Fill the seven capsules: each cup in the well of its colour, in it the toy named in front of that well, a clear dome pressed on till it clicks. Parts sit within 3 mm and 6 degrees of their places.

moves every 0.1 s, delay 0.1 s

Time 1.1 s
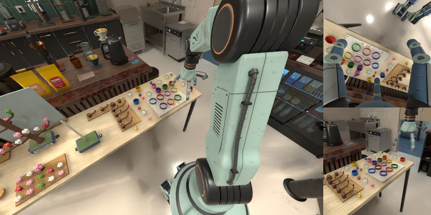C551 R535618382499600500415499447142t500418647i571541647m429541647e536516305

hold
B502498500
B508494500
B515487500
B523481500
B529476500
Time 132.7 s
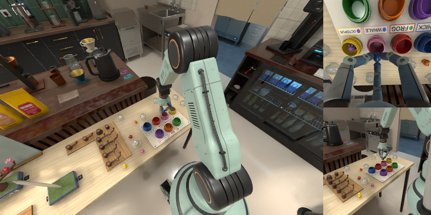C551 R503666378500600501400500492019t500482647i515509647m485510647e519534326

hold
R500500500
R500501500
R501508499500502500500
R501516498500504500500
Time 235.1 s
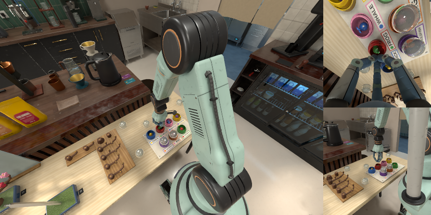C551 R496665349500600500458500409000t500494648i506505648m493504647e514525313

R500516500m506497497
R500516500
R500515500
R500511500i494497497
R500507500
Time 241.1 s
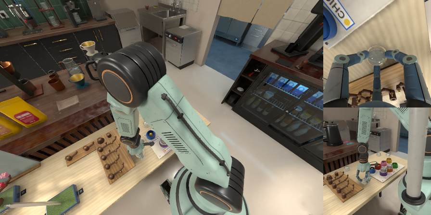C551 R464681307500600500458500409040t500471646i525514646m477513646e486534300

R501485501
R502476503500501500500
R504471507500502500500
R508469516500502500500
R514471527500503500500
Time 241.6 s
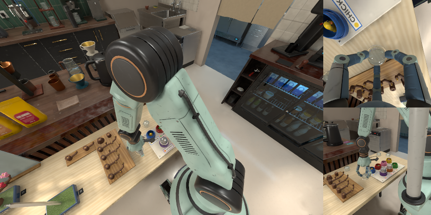C551 R465670310500600500456500410040t500471646i525514646m477513646e493527297

R519480536500503500500
R521491541500503499500
R521498540500503499500
R520501536i482488491m518491492
R516503529501502500500
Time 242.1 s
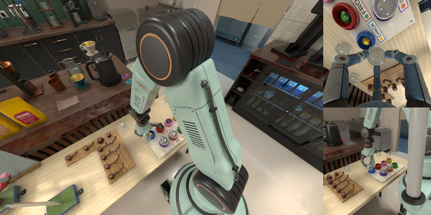C551 R477662331500600499451499413040t500471646i525514646m477513646e506523303

R512504522
R506502512
R502501504
hold
hold
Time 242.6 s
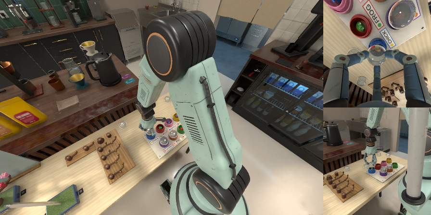C551 R480664337499600500450500413040t500470646i525514646m477513646e507524306

R500508498
R499516498
R499516498
R500512499
R500509500
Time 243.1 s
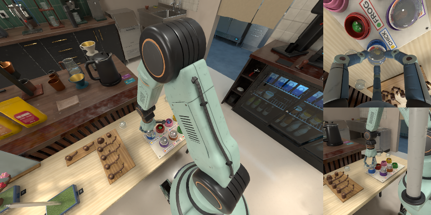C551 R480669336500600500450500413040t500470646i525514646m477513646e504527309

R500508500
R500509500
R500511500
R500513500i481489492m518490492
R500515500
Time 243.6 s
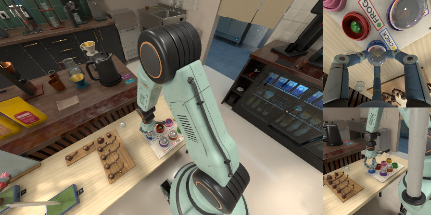C551 R479671337499600501450500413040t500470645i526514645m477513645e503529311

R500516500
R500517500
R500518500
R501518500
R501518500
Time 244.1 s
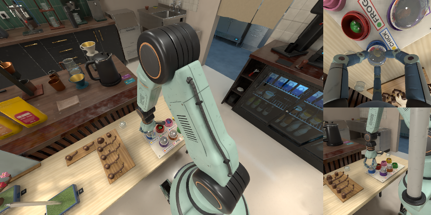C551 R479672337499600501450501413041t500470645i527514644m478514644e502529312

hold
R501514499
R501509499
R501505500
R501503500
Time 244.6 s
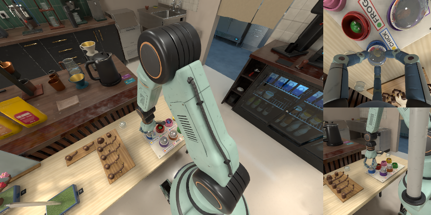C551 R479671337500600501450500413040t500471645i527514644m478514644e503529311

R501503500
R500503500
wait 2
R501502501t500513497i482491494m515491494
R501501501t500510498i485493496m511492496
R500500501t500508498i487493497m509494497
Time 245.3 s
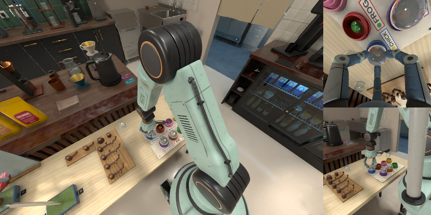C551 R480671337500600500450500413040t500471646i526514645m478514645e503528311

Rt500506498i489494497m508494497
Ri490494497m507495497
Rt500505499i491494498m507496498
Rt500505499i492495498m506497498
Ri493495498
Rt500503499i494496498m505498499
R500501500t500501500i498499500m502499500
R500500500t500499500i501501500m499500500
R500499500t500497500i503502500m497501500
R500497500t500495500i504502500m496502500
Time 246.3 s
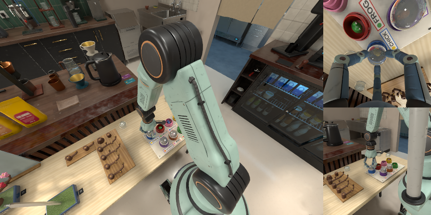C551 R480670337500600500450500413044t500469647i527515647m476514646e504528310

R500492500t500489500i509505500m489507500
R499486501t500493500i507504500m490506500
R491484504i504503500
R480484508
R469488513m499500500
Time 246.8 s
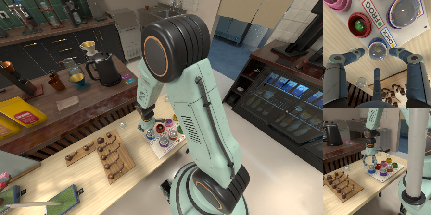C551 R478665337499600501450500413064t500459647i535520647m466520646e505525308

R461493516
R457497518
R455499518
R454500518500500500500
R455501518
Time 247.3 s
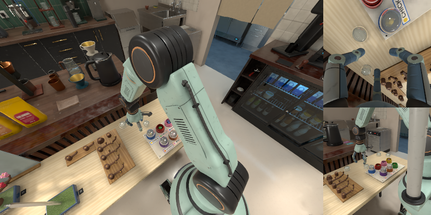C551 R457661346500600500450500413065t500459647i535520647m465520646e498531309

R456503518
R456504518
R459507517
R465510514
R475514511
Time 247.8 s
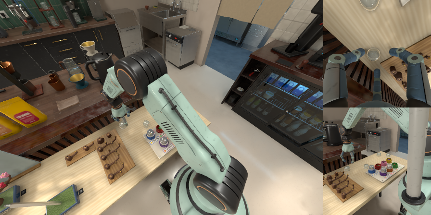C551 R434663356501600500450500413065t500459647i535520647m465520646e486545314

R484516507
R493511503
R498504500
hold
hold
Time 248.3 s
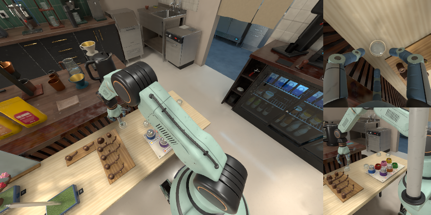C551 R426669359500600500450500413065t500459647i535520647m465520646e480553316

R500507500t500505500i495498500m504498500
R501515499
R501520499t500505500i495497500m504498500
R501521499t500505500i496497500m504497500
R500518499t500505500i496497500m504497500
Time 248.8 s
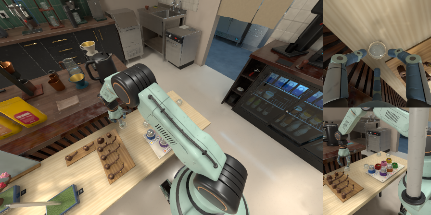C551 R426674359500600500450500413056t500464647i531518647m468519646e479556317

R500513500t500505500i495497500m504498500
R500509500t500505500i495497500m504498500
R500506500t500505500i495497500m504498500
Rt500499500i499500500m504498500
Rt500504499i495497498m504497499
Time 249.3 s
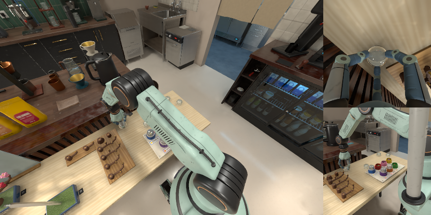C551 R426680358500600500450500413044t500471647i526515647m473516647e478560318

R500502500t500510497i488493495m511493496
Rt500516494i481489491m518490492
Rt500516493i480489491m519490491
Rt500515494
R500500500m518490492
R500493500
R501485500500501500500
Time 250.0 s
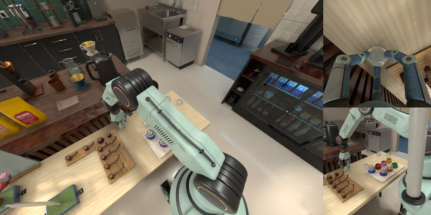C551 R426680358500600500450500413040t500473646i524514646m475515646e478560318

R505475499500502500500
R511469498500503500500
R523468497500504500500
R535472496500504500500
R544479494500505500500
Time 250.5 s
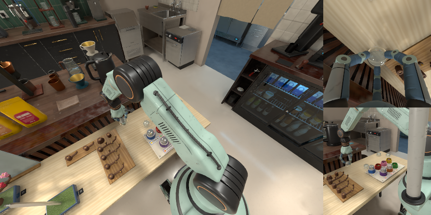C551 R433666357499600501446500416040t500473646i524514646m475515646e484549316

R549486493499505499500
R551494494499505499500
R551498494500505499500
R551499493500504499500
R551500493500504499500
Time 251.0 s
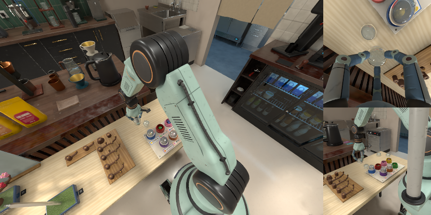C551 R463661353500600501438500422040t500473646i524514646m475515646e501531312

R551501493499505500500
R550501493499505500500
R548501494500504499500
R543503495500504499500
R534506495500504499500
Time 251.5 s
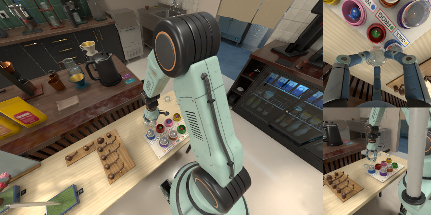C551 R487661350499600500432500427040t500473646i524514646m475515646e511525311

R525507497500503499500
R514505498
hold
R500500500
hold
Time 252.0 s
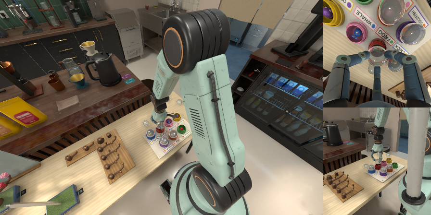C551 R496664349500600500429500429040t500473646i524514646m475515646e515524312

R500501500
R501508500
R501514500
R501515500
R500512500
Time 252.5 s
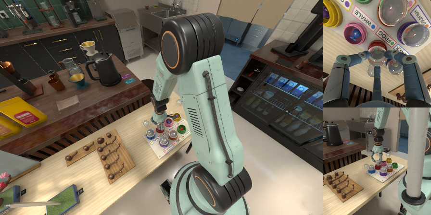C551 R497668349500600500429500429040t500473646i524514646m475515646e514526314

R500509500
R500508500
R500508499
R500511499
R500513500
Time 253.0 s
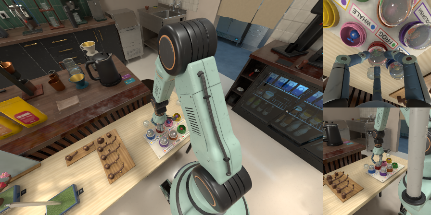C551 R496671349500600500429500429040t500472646i524514646m475515645e512529317

R500514500
R500515500
R500517499
R500518499
hold
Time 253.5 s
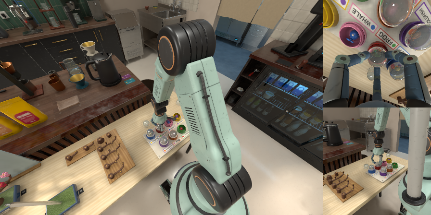C551 R496671350500600501429500429041t500472645i524514644m474514645e512529318

R500518500
hold
R500513499
R499508499
R499505499
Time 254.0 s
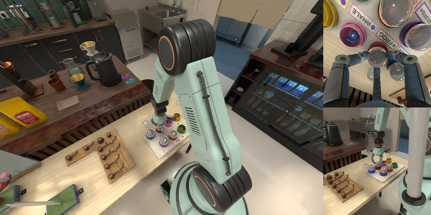C551 R496671349500600501429501429041t500473645i524515645m474515644e512529318

R499502499
R499502499
hold
hold
R499501499t500512496i486492494m515492495
R499500499t500509497i488493496m512494496
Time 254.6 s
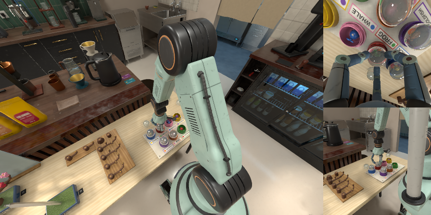C551 R496671349500600500429500429040t500472646i524514645m474514645e512529317

R499500499t500508498i490495497m510495497
R500500499t500507499i492496498m509496498
R500500499t500506499i492496498m507496499
Ri493496498m507497498
Rt500505498i493497498m507497498
Ri494497498m506497498
Rt500504499i495498499m505498499
R500500500t500501500i498499500m502499500
Rt500499500i501500500m499501500
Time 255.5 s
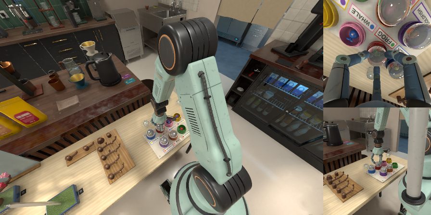C551 R496670348500600500429500429042t500471647i524514646m473514646e512528317

R500499500t500497500i503501500m497502500
R500497500t500495500i504503500m496503500
R500491500t500488500i510506500m491506500
R498485501t500491500m494504500
R489484505500502500500
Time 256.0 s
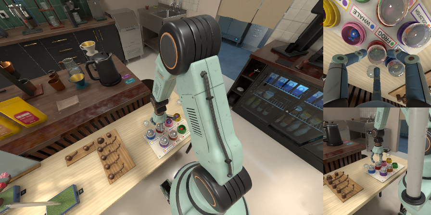C551 R496667348500600500429500429059t500462647i531518647m467519647e513527315

R478486510500505500500m499501500
R466491515500506500500
R459497518500507500500
R459503518500507500500
R463508517500507501500
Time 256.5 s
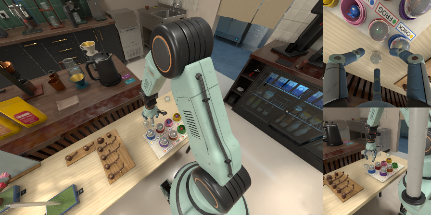C551 R480662355501600500423501437066t500459647i536521647m465520647e509528314

R473514512500506501500
R484517507500504501500
R493512503
R498504501
hold
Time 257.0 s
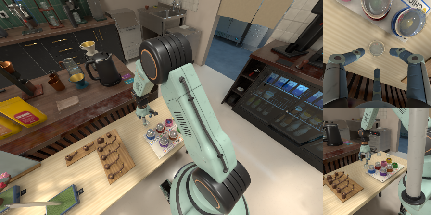C551 R470669360500600500418500443066t500459647i536521647m465520647e502536319

hold
R500507500t500505500i496497500m504498500
R500515501
R500520501t500505500i495497500m504498500
R500521501t500505500i495498500m504498500
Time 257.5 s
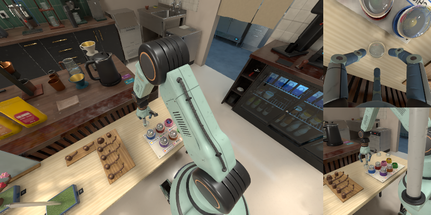C551 R470673361500600500418500443058t500463647i533519647m467519647e501538320

R499518500t500505500i495498500m504498500
R500513500t500505500i495497500m504498500
R500508500t500505500i495497500m504497500
R500506500t500505500i495497500m504497500
Rt500501500i500499500m504497500
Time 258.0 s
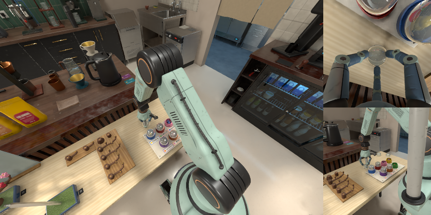C551 R470680361500600500418500443045t500470647i526515647m473515647e498544324

Rt500503499i496497499m504498499
Rt500509497i488493496m511494496
Rt500515494i481489491m517490492
Rt500516493i480488490m519489491
Rt500516494
R500500499i481489491
R500493499m518490492
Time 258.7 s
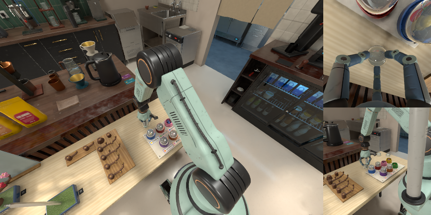C551 R470680361500600500418500443040t500472646i524514646m475514646e498544324

R501485500
R503476500500501500500
R507470500
R517467500500502499500
R527468501500502499500
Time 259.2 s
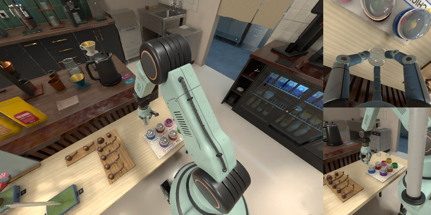C551 R472669361500600500418500443040t500472646i524514646m475514646e501537320

R538474501500502500500
R545484501499503500500
R548493501
R548499501500502499500
R545502501500502499500
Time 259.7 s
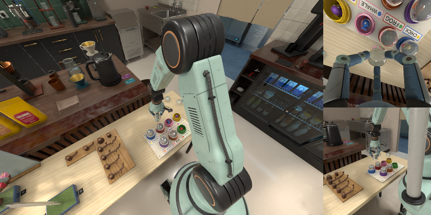C551 R495659361499600500415500447040t500472646i524514646m475514646e515526315

R540505500500502500500
R531508500500502500500
R522511500
R511508500
R503503500
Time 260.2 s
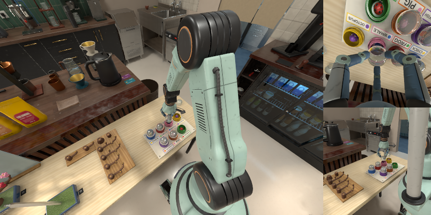C551 R512663361499600500414499450040t500472646i524514646m475514646e523526317

R500500500
hold
R500501500
R500508500
R500515499
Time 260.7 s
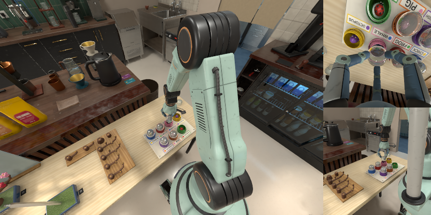C551 R512664361500600500414500450040t500472646i524514646m475514646e523526318

R500515499
R501512499
R500509500
R500508500
R500508500
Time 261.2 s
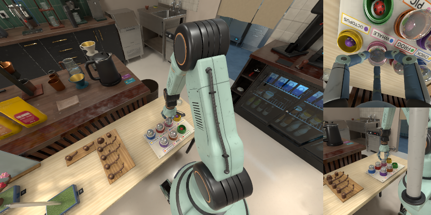C551 R512671361500600500414500450040t500472646i524514646m475514646e521530323

R500511500
R500513500
R500514500
R499515500
R499516499
